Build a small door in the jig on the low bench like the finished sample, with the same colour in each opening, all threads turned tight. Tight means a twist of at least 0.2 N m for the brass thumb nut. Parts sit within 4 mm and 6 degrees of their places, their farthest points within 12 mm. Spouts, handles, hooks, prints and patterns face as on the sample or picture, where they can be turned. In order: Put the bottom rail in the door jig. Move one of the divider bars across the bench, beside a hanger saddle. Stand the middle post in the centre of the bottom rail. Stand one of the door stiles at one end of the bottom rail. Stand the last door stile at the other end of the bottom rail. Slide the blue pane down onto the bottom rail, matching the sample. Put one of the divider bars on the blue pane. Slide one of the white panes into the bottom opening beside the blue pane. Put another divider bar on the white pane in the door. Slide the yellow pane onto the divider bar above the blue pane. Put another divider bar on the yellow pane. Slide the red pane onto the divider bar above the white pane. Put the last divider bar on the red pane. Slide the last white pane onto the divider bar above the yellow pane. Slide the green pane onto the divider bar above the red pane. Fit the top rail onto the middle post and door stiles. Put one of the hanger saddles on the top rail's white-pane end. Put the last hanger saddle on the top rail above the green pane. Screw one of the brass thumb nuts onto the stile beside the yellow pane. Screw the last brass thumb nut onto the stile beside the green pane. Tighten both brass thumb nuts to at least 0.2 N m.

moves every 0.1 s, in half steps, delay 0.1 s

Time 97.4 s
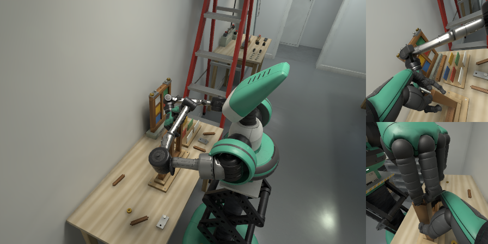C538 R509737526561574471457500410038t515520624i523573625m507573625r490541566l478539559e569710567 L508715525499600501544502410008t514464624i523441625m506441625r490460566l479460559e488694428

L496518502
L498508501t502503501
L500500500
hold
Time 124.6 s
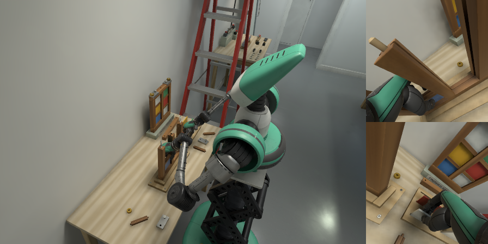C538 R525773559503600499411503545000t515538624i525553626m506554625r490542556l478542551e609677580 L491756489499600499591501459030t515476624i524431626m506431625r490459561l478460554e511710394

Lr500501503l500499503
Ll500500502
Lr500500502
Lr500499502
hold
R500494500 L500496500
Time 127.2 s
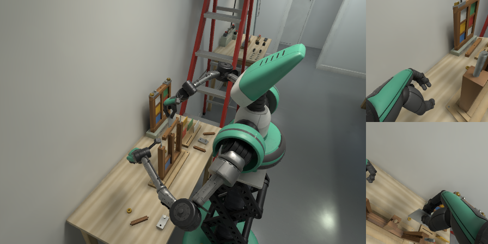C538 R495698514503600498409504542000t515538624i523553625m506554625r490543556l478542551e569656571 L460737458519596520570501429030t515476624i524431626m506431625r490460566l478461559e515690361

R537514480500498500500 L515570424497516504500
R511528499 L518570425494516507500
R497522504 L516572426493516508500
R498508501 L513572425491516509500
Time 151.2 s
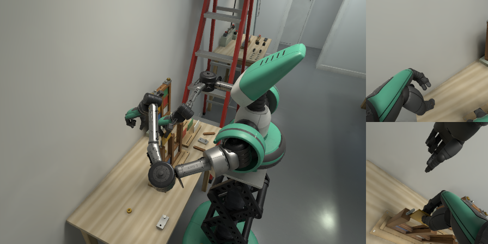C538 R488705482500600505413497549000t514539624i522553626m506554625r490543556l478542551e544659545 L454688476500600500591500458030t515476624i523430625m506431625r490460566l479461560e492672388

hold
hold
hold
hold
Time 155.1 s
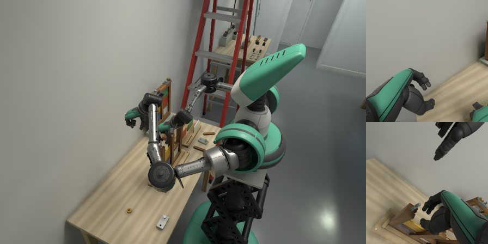C538 R486715485500600501409500541017t515530625i523563626m506562626r490540566l479539560e547663550 L454688475500600500591500458030t515476624i523430625m506431625r490460566l479461560e492672388

R477506591
R485526595
R493538594e548510550
R497540592e551510547 L504500500
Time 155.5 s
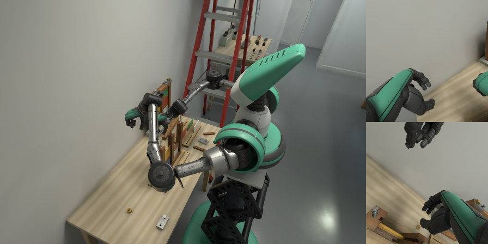C538 R482718507502600502408501540017t515530625i523563626m506562626r490540566l479539560e557663562 L454688476500600500591500458030t515476624i523430625m506431625r490460566l479461560e492672388

R501540590e554514545 L522504505501506497500
R503542590499502503500e555512541 L545510512504514494500
R507546590e556512538 L570522518507522492500
R510542591499502503500 L588524522509528491500
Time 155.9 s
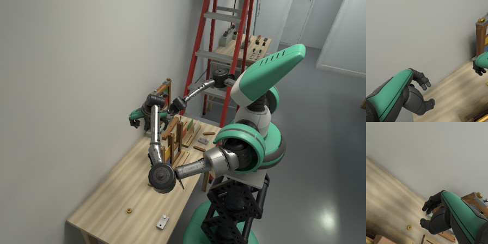C538 R482726524501600502408500540017t515530625i523563626m506562626r490540566l479539560e566665569 L461690478503600502588499452030t515476624i523430625m506431625r490460566l479461560e492673388

R511540588499502503500 L597530527507530488500
R512538581 L596532530506530488500
R508530565498502501500 L593536533506532488500
R506522546 L592540536506534488500
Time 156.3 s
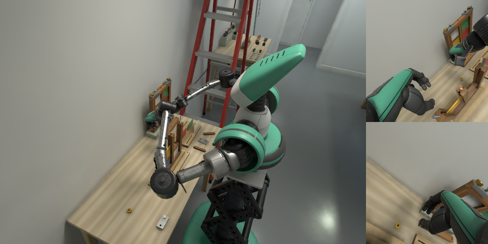C538 R485735542500600501409500541017t515530625i523563626m506562626r490540566l479539560e577668575 L482697484511599505575495434030t515476624i523430625m506431625r490460566l479461560e494678386

R502510523 L589542538505534491500
L587544539503532492500e502524523
L586548541503532492500
R502500499 L584550542501534493500
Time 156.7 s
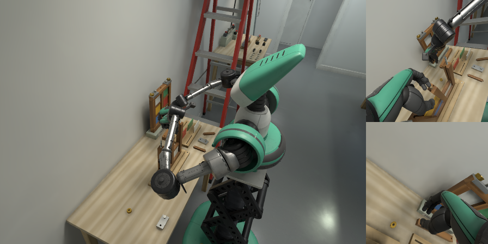C538 R485737546500600500409500542017t515530625i523563626m506562626r490540566l479539560e581669576 L503708494519598504553493415030t515476624i523430625m506431625r490460566l479461560e495686391

L582554543501534493500
L580554546502534495500
L576558548500536496500
L573560547499536498500
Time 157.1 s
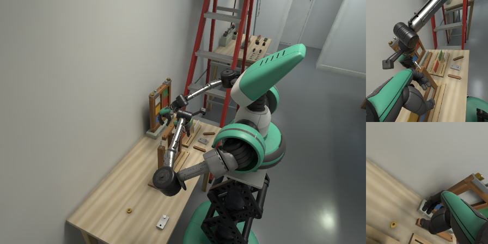C538 R485737546500600500409500542017t515530625i523563626m506562626r490540566l479539560e581669576 L519718502524597499531491405030t515476624i523430625m506431625r490460566l479461560e496692399

L570564549500536500500
L565566549503536501500
L561566549503536501500
L556566549501538502500
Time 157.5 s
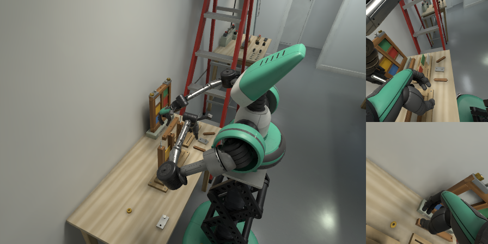C538 R485737546500600500409500542017t515530625i523563626m506562626r490540566l479539560e581669576 L534733513522597492504491401030t515476624i523430625m506431625r490460566l479461560e499698411

L549568548502538504500
L542570547504536505500
L537572546507534506500
L535574545508534507500
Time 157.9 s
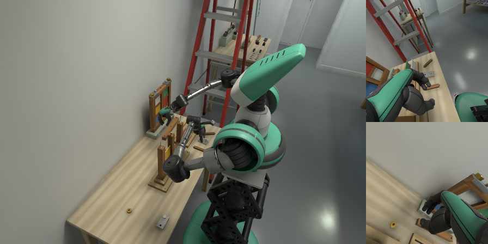C538 R485737546500600500409500542017t515530625i523563626m506562626r490540566l479539560e581669576 L544748523517598487476491403030t515476624i523430625m506431625r490460566l479461560e504703424

L528582549510530511500
L519588551510522513500
L511590546513512514500e536516538
L502586541515504513500
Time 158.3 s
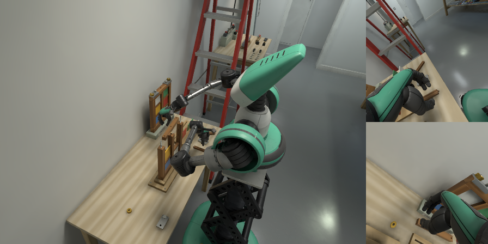C538 R485737546500600500409500542017t515530625i523563626m506562626r490540566l479539560e581669576 L549767534507599491457494410030t515476624i523430625m506431625r490460566l479461560e512707436

L495570531514500511500
L492550521511500508500
L494526510507500506500
hold
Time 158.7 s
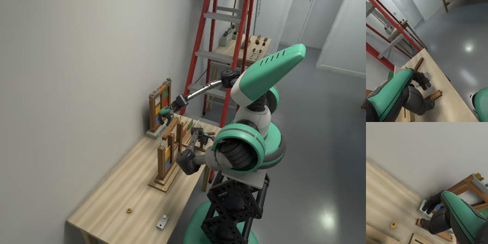C538 R485737546500600500409500542017t515530625i523563626m506562626r490540566l479539560e581669576 L548780540499600499456499410030t515476624i523430625m506431625r490460566l479461560e520710441

L498500501
hold
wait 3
L497516499
L497532499
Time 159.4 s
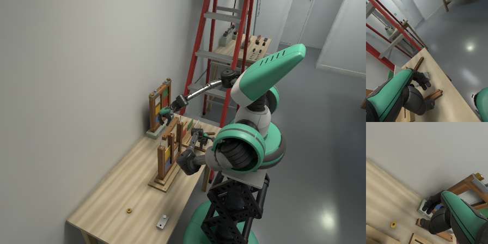C538 R485737546500600500409500542017t515530625i523563626m506562626r490540566l479539560e581669576 L548781540499600500456499410030t515476624i523430625m506431625r490460566l479461560e520710441

L500536500
L501532502
L498520501499498503500
hold
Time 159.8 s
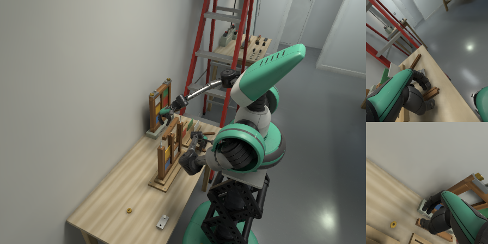C538 R485737546500600500409500542017t515530625i523563626m506562626r490540566l479539560e581669576 L548788540499600499456499410030t515476624i523431625m506431625r490460566l479461560e523712442

L499502498500500500500
Lt500498500i500502500m500502500
Lt500496500i500504500m500504500
Li500505500m500504500
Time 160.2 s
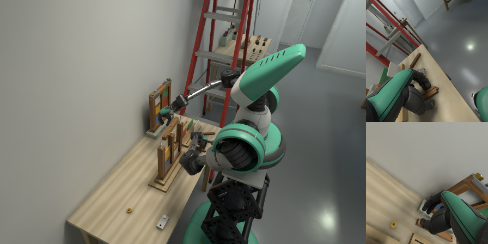C538 R485737546500600500409500542017t515530625i523563626m506562626r490540566l479539560e581669576 L547788540499600499457499410030t515476624i523431625m506431625r490460566l479461560e523712442

Lt500495500i500505500m500504500
Lt500495500i500505500m500504500
Lt500495500i500505500m500504500
Lt500494500i500505500m500504500
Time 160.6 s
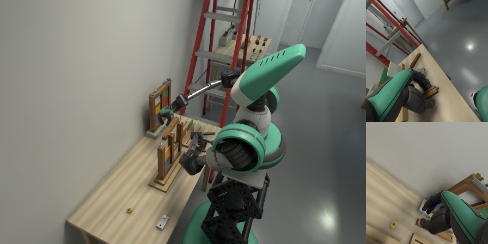C538 R485737546500600500409500542017t515530625i523563626m506562626r490540566l479539560e581669576 L547788540498600499457498410021t515473625i523437625m506437625r490460566l479461560e523712442

Lt500494500i500505500m500504500
Lt500493499i500505500m500505500
Lt500496499i500501500m500501500
Lt500488496i499504498m500503498r500500499l500499499
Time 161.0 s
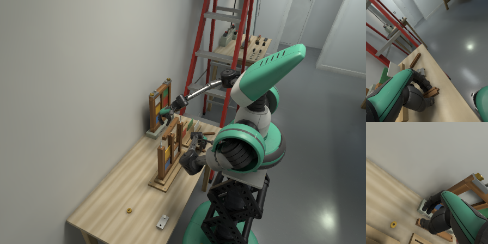C538 R485737546500600500409500542017t515530625i523563626m506562626r490540566l479539560e581669576 L547788540498600499457498410016t515471625i524441626m506440626r490460566l479461560e523712442

Lt501481494i499507497m500506497r500500497l500500497
Lt502477492i498509496m499509496l501500497
Lt502479493i498510496m499509496r500500497l501500497
Lt502479493r500500497l501499497
